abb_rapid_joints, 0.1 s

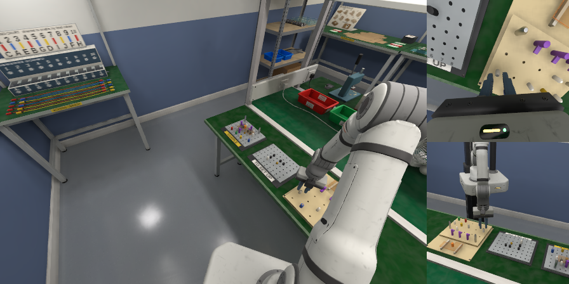R joints 12 42 115 0 23 -1, 522 -97 808, -1 0 -100, -19 -98 0, 21. Torso joints 518. Base. Camera 0 175 1551, 66 22 -72, 31 -95 0
MoveAbsJ [11.9,42.3,115.1,-0.1,22.9,-1.0], vmax, fine, tool0;
g_MoveTo 21.0;
Set_torso [518.4];
Set_base [0.0,0.0,0.0];

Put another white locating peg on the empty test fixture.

MoveAbsJ [11.8,42.6,115.1,-0.2,22.7,-0.8], vmax, fine, tool0;
Set_base [-0.1,0.0,0.0];
